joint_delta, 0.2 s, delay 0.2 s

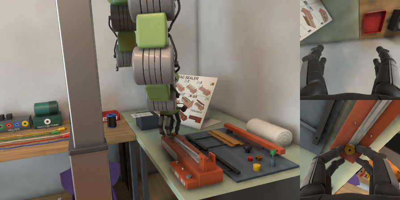R joints -67 -11 49 61 137 124 -14, 244 180 71, 0 0 -100, -80 -60 0, 29, tips 19 -23 147, 18 23 147, -18 23 147, -18 -23 147. L joints 80 22 62 37 129 136 43, 184 770 329, 5 25 -97, -99 12 -2, 126, tips 18 74 147, 18 -74 147, -18 -74 147, -18 74 147. Torso joints 815. Base. Camera -116 -852 472, 25 94 -22, 96 -27 -6

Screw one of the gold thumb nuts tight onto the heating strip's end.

R500498503498505498469500t500500500i500500500m500500500r500500500 B500500500
